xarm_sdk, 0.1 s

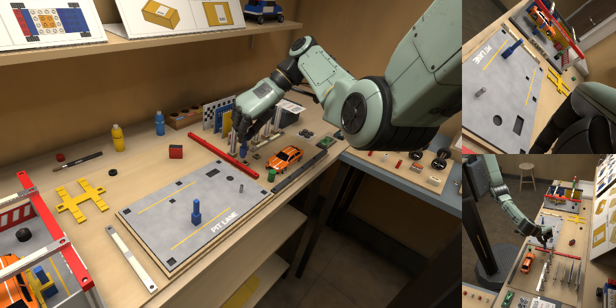R 245 -473 918, 18 -18 -97, 83 56 5, 0, tips 19 43 148, 22 66 150, 8 53 78, -14 50 69. Base. Camera 326 148 1292, -6 -82 -57, -100 2 8
arm.set_servo_cartesian([244.5, -473.4, 917.6, 177.2, 14.6, 123.3])
arm.set_gripper_position(0)
arm.move_thumb(19.1, 42.5, 148.3)
arm.move_index(21.9, 66.2, 150.3)
arm.move_middle(8.4, 52.7, 77.5)
arm.move_ring(-13.6, 50.3, 69.4)
base.move(0.0, 0.0, 0.0)

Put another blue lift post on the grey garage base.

arm.set_servo_cartesian([263.1, -456.2, 922.8, 177.0, 15.1, 114.9])
arm.move_thumb(21.0, 54.3, 145.1)
arm.move_index(23.6, 54.6, 146.3)
arm.move_middle(8.4, 53.5, 75.9)
arm.move_ring(-13.6, 50.7, 68.5)
